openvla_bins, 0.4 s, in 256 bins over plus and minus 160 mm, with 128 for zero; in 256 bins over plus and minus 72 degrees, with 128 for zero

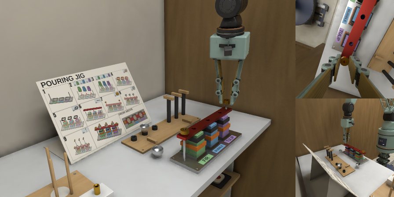R 306 -4 903, 10 90 43, -87 -13 48, 25. Camera 456, -3 -95 -32

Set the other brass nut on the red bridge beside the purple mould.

128 127 129 128 127 128 23
